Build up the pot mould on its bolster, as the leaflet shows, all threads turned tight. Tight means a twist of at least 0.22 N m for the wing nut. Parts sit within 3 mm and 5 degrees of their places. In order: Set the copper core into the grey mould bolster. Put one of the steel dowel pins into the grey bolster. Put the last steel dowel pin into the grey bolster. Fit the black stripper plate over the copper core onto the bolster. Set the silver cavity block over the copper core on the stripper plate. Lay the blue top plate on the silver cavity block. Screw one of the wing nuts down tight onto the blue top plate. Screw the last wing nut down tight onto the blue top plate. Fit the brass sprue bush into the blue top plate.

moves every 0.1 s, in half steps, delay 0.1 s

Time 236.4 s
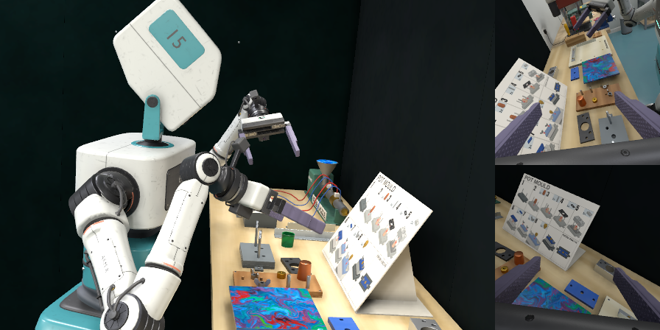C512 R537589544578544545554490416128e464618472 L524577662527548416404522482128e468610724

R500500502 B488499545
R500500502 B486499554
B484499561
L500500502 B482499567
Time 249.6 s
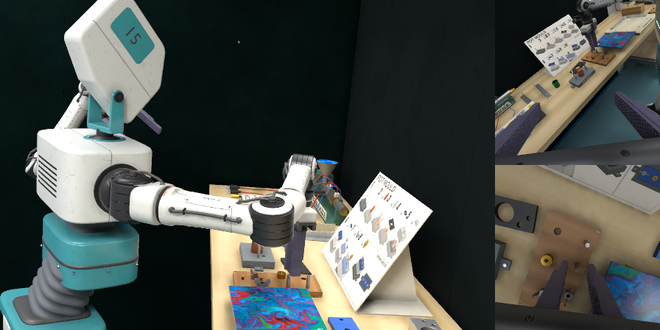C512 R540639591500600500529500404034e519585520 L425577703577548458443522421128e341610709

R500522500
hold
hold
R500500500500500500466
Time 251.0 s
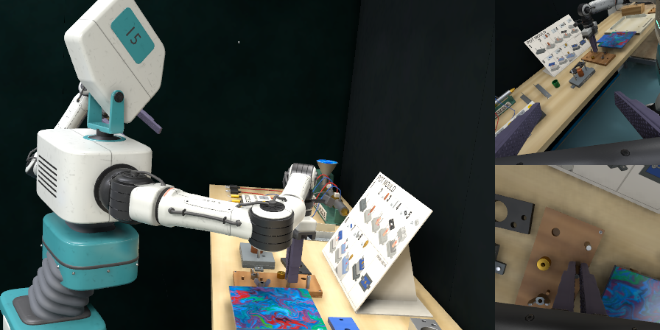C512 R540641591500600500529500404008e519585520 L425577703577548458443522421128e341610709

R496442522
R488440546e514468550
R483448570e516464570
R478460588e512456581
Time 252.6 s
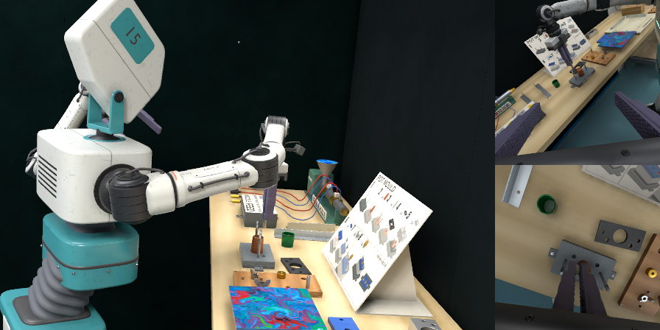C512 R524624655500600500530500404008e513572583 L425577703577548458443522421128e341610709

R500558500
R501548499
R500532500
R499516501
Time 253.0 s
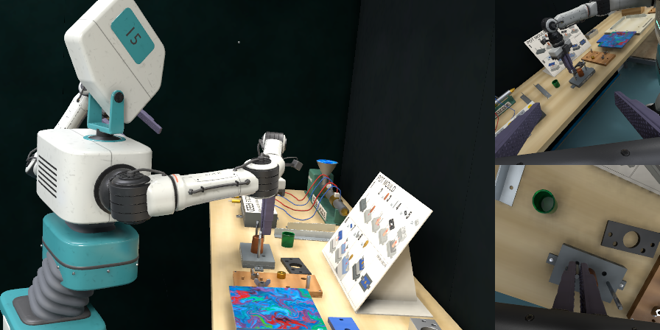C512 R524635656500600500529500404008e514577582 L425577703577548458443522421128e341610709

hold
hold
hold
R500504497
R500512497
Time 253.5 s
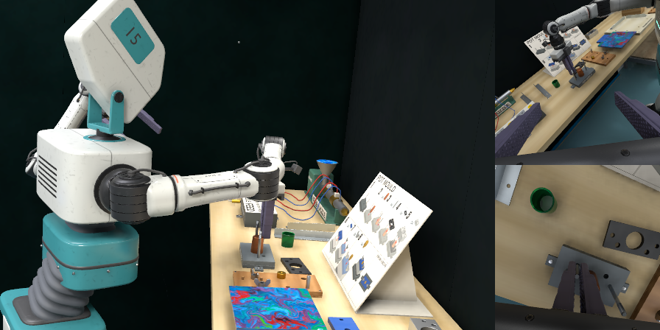C512 R524637656500600500529500404008e515578582 L425577703577548458443522421128e341610709

R500524500
R500530500
R500532500
R499534499499500499500
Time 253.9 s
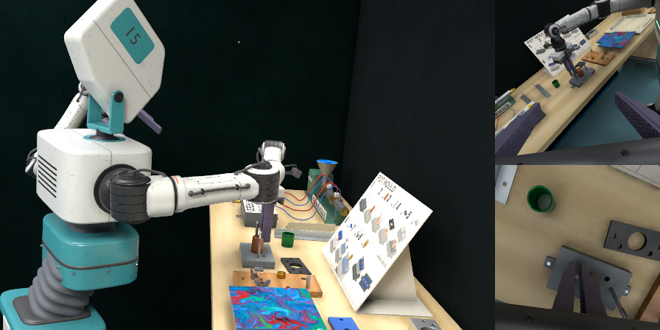C512 R524641656500600501529501404008e515580581 L424577703577548458443522421128e341610709

R501530499
hold
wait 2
R501510499
R501498499
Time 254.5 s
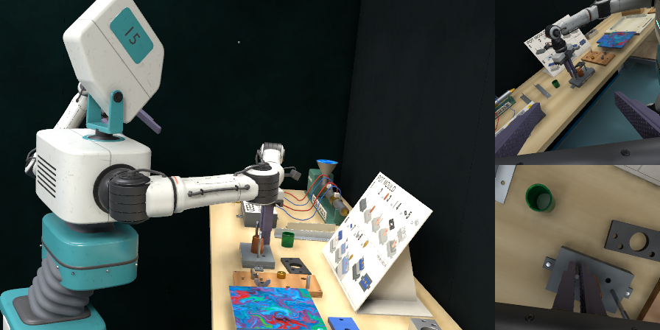C512 R524641656501600500530500404008e515580581 L424577703577548458443522421128e341610709

R501496499
hold
hold
hold
R501496499500500500510
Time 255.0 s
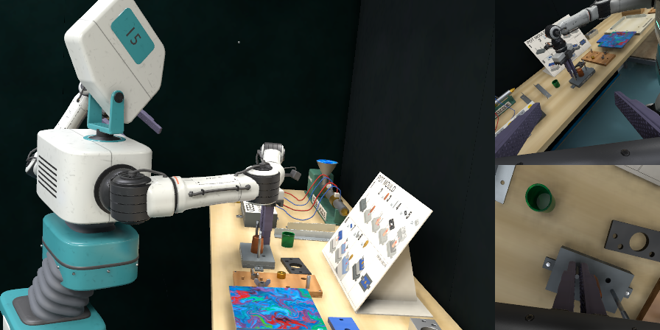C512 R524641656500600500530500404008e515580581 L425577703577548458443522421128e341610709

R501496499500500500506
hold
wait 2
R497498500
R497498500
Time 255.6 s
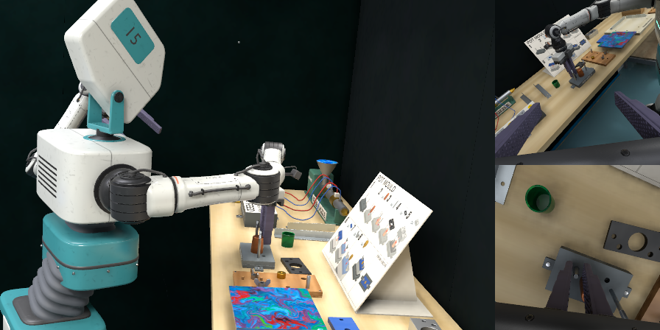C512 R524641656500600500529500404018e515580581 L425577703577548458443522421128e341610709

R499488501
R500472500
R500448500
R500430500
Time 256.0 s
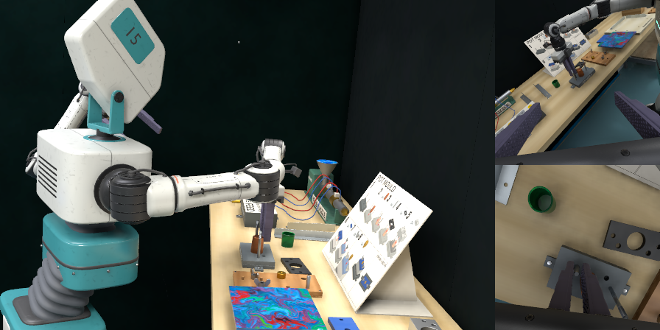C512 R524636656500600500530500404014e514576582 L425577703577548458443522421128e341610709

R499428499
R500436494500502500520
R511452476500508500500
R522468456500512500500
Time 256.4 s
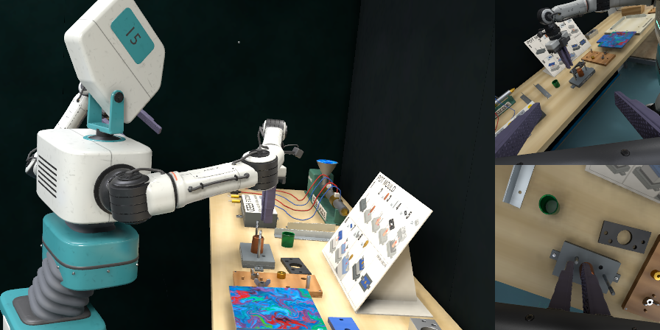C512 R524621655501600500528500404014e514569581 L425577703577548458443522421128e341610709

R530486432500516500500
R536498415499518501500
R540508408499516501500
R540514408499516501500
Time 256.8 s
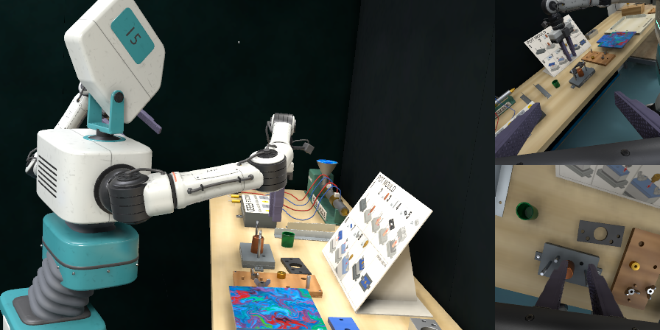C512 R531619639501600500516500401034e520570564 L425577703577548458443522421128e341610709

R540516408500516500500
R539516410500516500500
R539518410499516501500
R539518410499514501500
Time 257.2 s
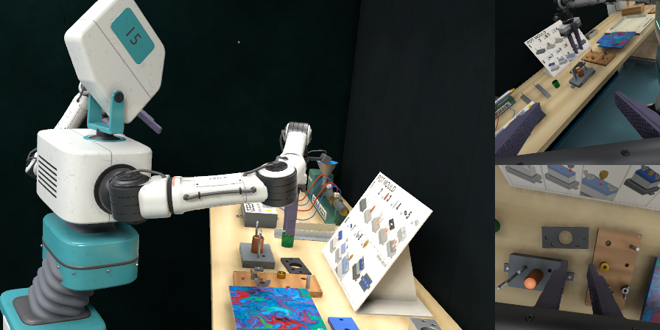C512 R540622619501600501504501400034e523573546 L425577703577548458443522421128e341610709

R539522410499514501500
R539524412499516501500
R536532421500516500500
R530536432499516499500
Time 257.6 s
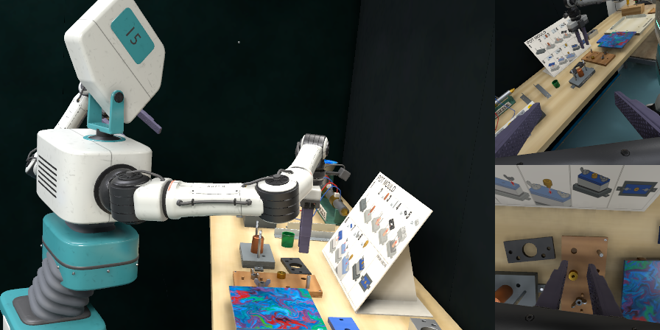C512 R549627600500600501493501400034e521577529 L425577703577548458443522421128e341610709

R519536455497512500500
R509528481500508500500
R503516494
hold
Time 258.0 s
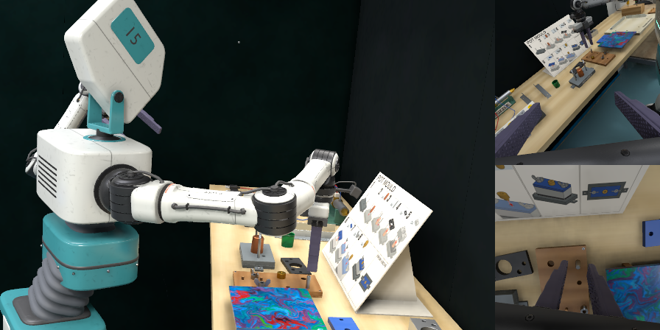C512 R552634591500600500485500401034e520580524 L425577703577548458443522421128e341610709

R500500500
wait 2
R500508500499500501500
R500518500
R500528500
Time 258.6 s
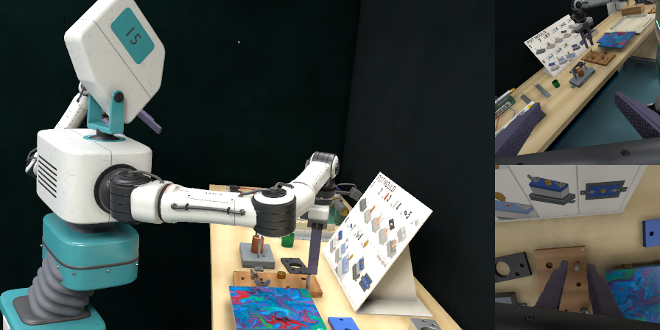C512 R552636591500600500485500401034e520581525 L425577703577548458443522421128e341610709

R500534500
R500530500
R500520500
R499510499
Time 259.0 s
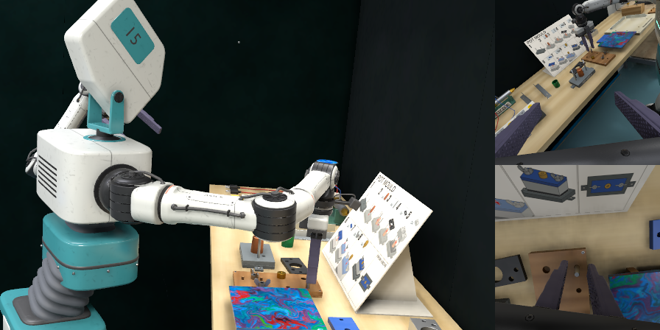C512 R552642591500600500485500401034e520583524 L425577703577548458443522421128e341610709

hold
hold
R501500501500500500466
Re499490499
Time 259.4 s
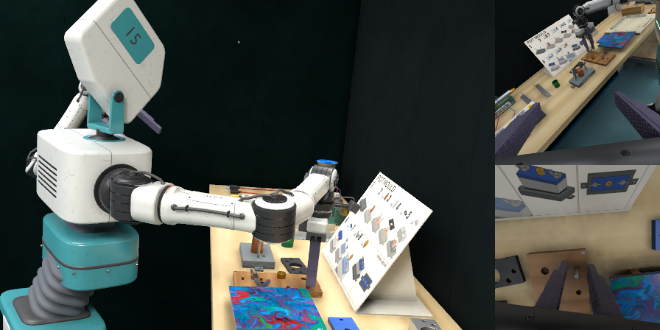C512 R552643591500600500485500401034e520583524 L425577703577548458443522421128e341610709

hold
hold
hold
hold
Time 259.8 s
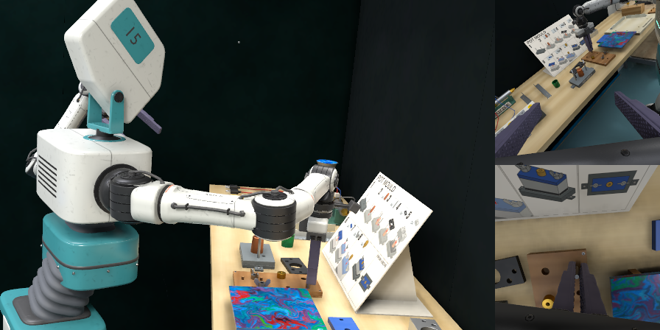C512 R552643591500600500485500401008e520582524 L425577703577548458443522421128e341610709

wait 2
R500486500
R499472501
R495454507
R491444517
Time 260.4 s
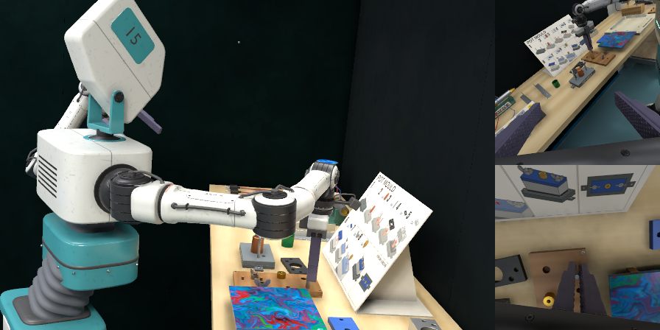C512 R552639592500600500485500401008e520580525 L425577703577548458443522421128e341610709

R479440539
R466446561
R457458575
R454470580
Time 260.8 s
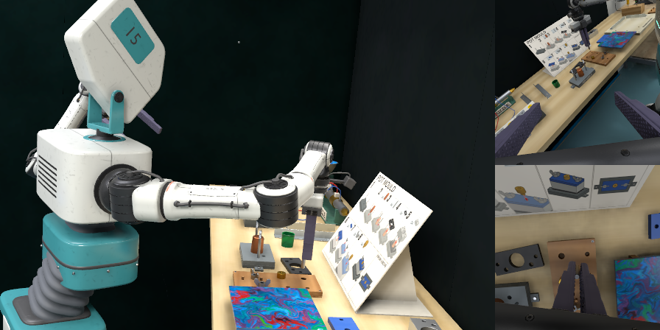C512 R547626601500600500485500401008e522575535 L425577703577548458443522421128e341610709

R454478583
R453484584
R451490586
R453498584
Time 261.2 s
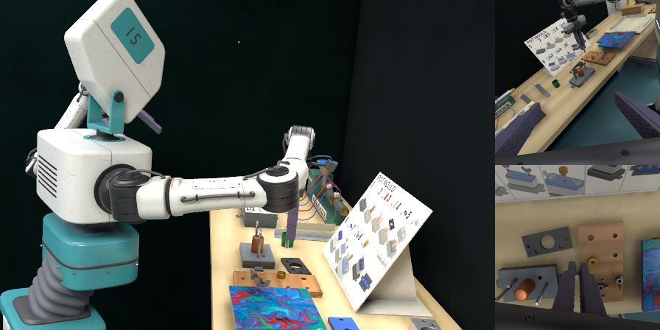C512 R535622622500600499485499401008e522572551 L425577703577548458443522421128e341610709

R457514580
R460532572
R471552551
R482562530
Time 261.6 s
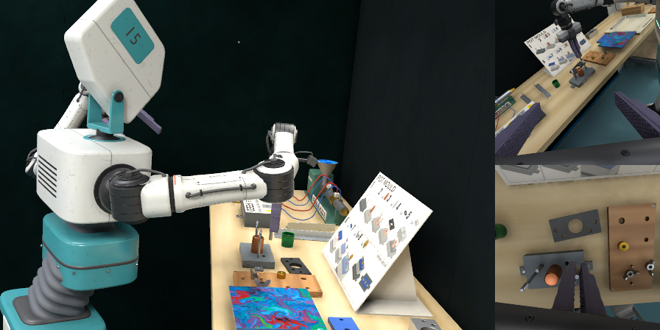C512 R527626636500600499485499401008e521574564 L425577703577548458443522421128e341610709

R492552515
R498536504
R500518500
hold
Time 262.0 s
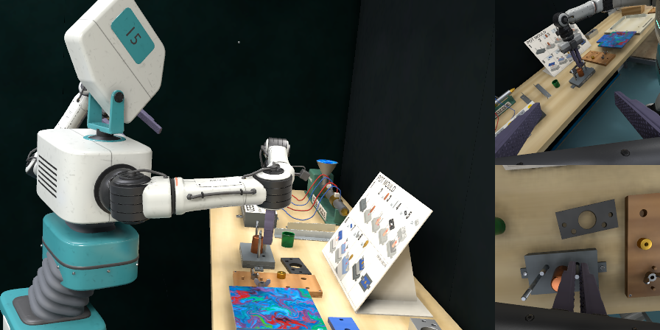C512 R525637639500600500485500401008e521578565 L425577703577548458443522421128e341610709

hold
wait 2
R501504499501500499500
R501512499
R500524500
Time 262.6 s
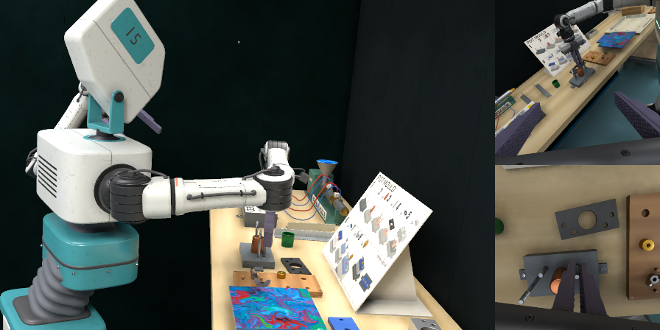C512 R526638639500600500485500401008e521579564 L425577703577548458443522421128e341610709

R500530500
R500532500
R499534499
hold
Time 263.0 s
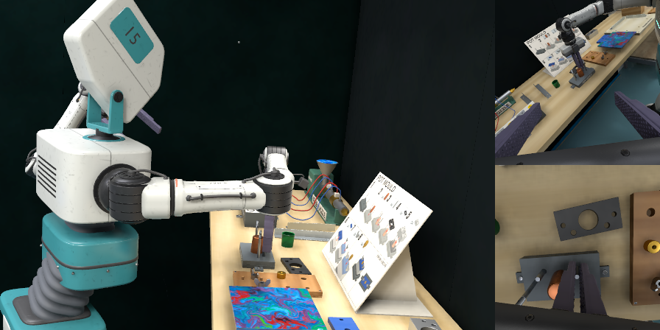C512 R526641639500600501484501401008e521581564 L424577703577548458443522421128e341610709

R499524499
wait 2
R500510500
R500498500
R499496499
hold
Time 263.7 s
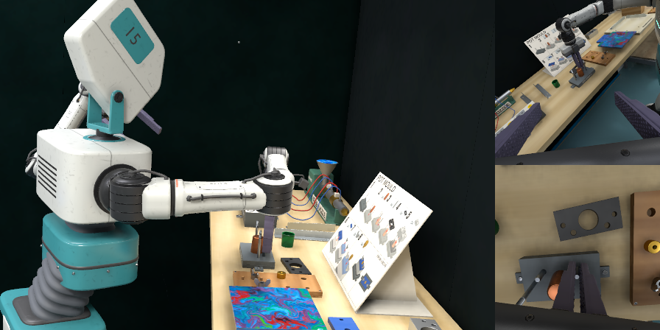C512 R526641639500600500485500401008e521581564 L425577703577548458443522421128e341610709

hold
hold
R500496500499498499510
R500496500499498499506
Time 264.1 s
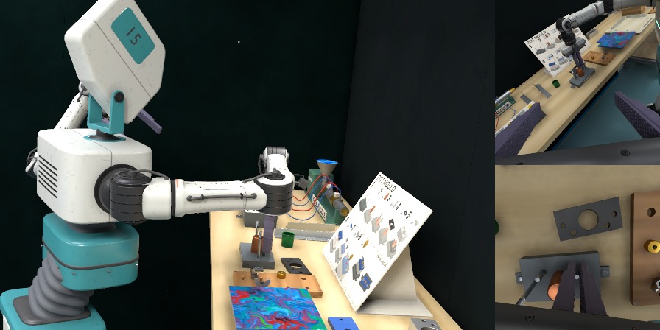C512 R526641639501600500485500401008e521581564 L425577703577548458443522421128e341610709

R500496500500500500500
hold
R500498497
R500488500
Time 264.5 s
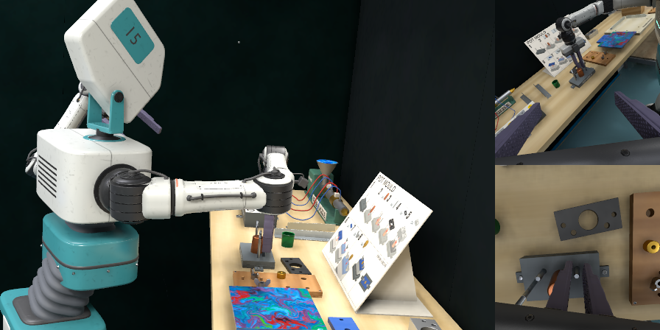C512 R526640639501600500485501401014e521580564 L425577703577548458443522421128e341610709

R500472500
R500454500500504500500
R503442500499512499540
R510446499497522497540
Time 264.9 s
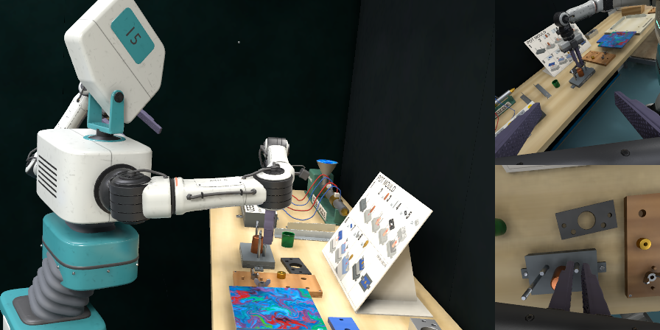C512 R526631639501600500481500402014e521576565 L425577703577548458443522421128e341610709

R519458496499530496540
R529466493499536496540
R536470491499536496534
R541476492497536494500
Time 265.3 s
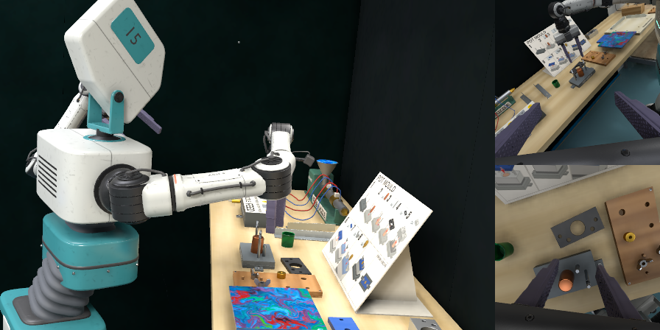C512 R532623638504600499457500410080e520571566 L425577703577548458443522421128e341610709

R544480492496536496500
R541488492496536496500
R537498490497534494500
R530508491497534494500
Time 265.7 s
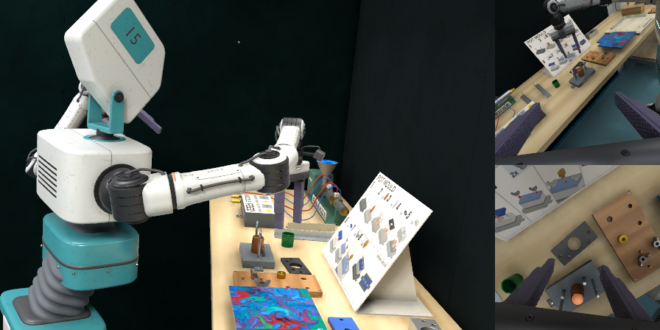C512 R540620636506600494434500425080e519569568 L425577703577548458443522421128e341610709

R526516493497536497500
R520526495496536498500
R516532496494536497500
R510536496496534496500
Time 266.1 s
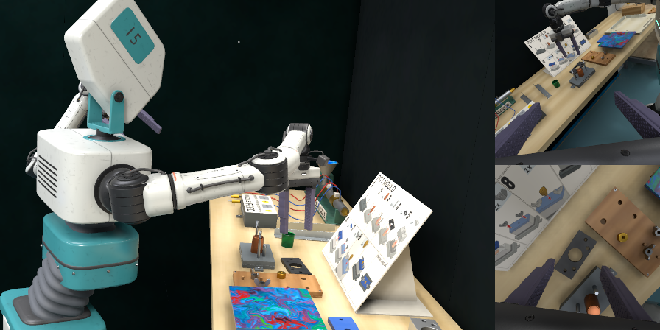C512 R545625635506599490416499445080e518571571 L425577703577548458443522421128e341610709

R509540495496534496500
R507544496494536497500
R504546499496534498500
R500544500497528500500
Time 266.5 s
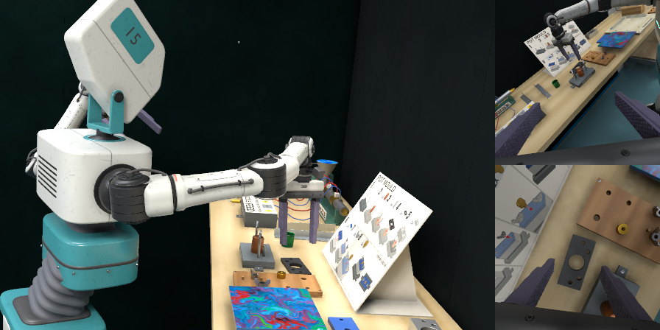C512 R547635634505599485405500469080e518575574 L425577703577548458443522421128e341610709

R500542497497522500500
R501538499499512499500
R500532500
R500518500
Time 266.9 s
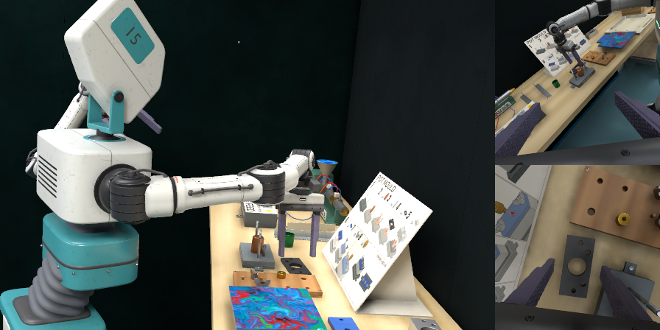C512 R547643634504598483402500479080e518579575 L425577703577548458443522421128e341610709

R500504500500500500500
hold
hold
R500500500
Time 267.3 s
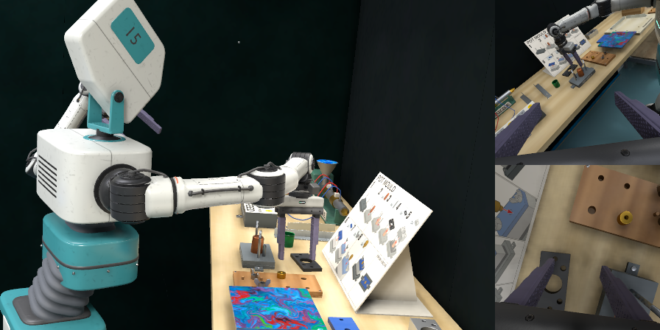C512 R547643634504598483402500479080e518580575 L425577703577548458443522421128e341610709

hold
R500490500
R500476500
R500468500500492500500
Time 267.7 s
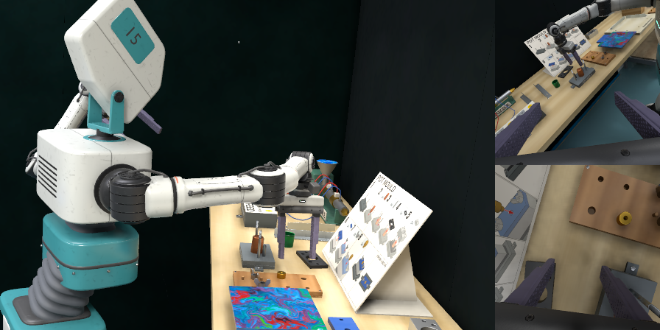C512 R547641633503598483402500479080e518578575 L425577703577548458443522421128e341610709

R501470501499478499500
R504474502497468500500
R506476503497464500540
R505478506497462497540
